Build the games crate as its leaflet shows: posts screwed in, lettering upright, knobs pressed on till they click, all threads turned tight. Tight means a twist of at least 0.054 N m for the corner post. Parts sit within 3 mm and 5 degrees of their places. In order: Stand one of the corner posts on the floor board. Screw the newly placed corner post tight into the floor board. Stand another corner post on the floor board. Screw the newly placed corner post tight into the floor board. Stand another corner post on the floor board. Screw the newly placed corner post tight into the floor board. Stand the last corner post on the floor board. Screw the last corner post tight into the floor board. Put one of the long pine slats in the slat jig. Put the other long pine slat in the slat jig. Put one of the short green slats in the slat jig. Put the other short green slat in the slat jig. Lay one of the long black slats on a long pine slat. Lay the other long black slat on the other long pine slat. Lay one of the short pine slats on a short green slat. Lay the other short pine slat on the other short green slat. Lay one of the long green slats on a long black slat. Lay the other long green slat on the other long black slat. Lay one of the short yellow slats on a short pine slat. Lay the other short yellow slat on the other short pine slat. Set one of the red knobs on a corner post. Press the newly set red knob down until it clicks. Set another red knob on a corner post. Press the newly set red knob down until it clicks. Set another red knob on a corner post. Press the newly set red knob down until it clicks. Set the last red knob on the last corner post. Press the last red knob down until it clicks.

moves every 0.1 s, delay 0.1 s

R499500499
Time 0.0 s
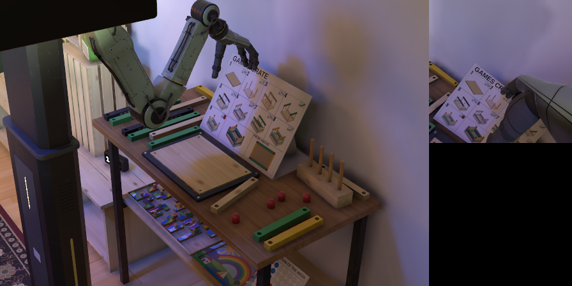C531 R513748772500600500580500560115t519487648i527625649m505626650r484626645e446756713

Rm500498500
Ri497500500m500477498r500488501
Ri495500500m501448482r500451492
Ri493500499m502437455r502430465
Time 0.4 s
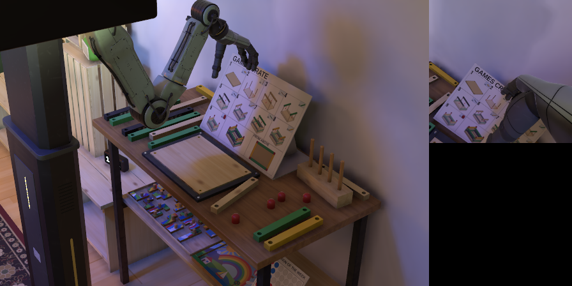C531 R513747772500600500580500560111t519487648i525625649m505609649r484617646e446755713

Rm502455450r503442438
Rm502482466r503474446
hold
Rm500499493
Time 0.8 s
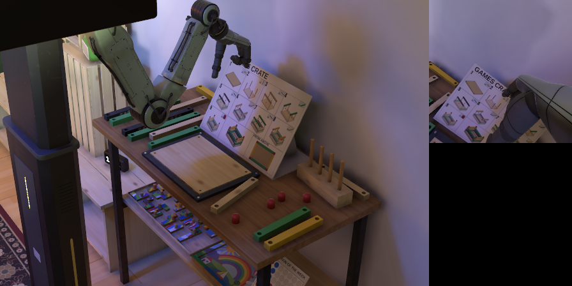C531 R513747772500600500580500560081t520487647i520621650m508553596r486548584e446755713

Ri500501500m500499494
R502499494500501500500t500503501i500497500
R507497485500502500500t500507501i500493500
R515496475500503500500t500510501i500491500
